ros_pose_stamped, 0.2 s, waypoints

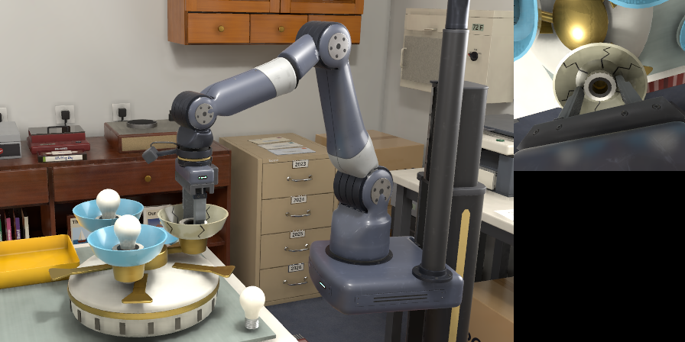R 485 191 180, 1 -1 -100, 19 -98 1, 63. Base. Camera 609 1423 606, -19 -95 -25, -98 19 2
pose: {position: {x: 0.4848, y: 0.1912, z: 0.1801}, orientation: {x: 0.995, y: 0.095, z: 0.002, w: 0.004}}
gripper: {position: 0.0629}
base: {forward: 0.0000, left: 0.0000, turn_left: 0.000}

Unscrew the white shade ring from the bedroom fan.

pose: {position: {x: 0.4857, y: 0.1904, z: 0.1803}, orientation: {x: 0.995, y: 0.103, z: 0.002, w: 0.004}}
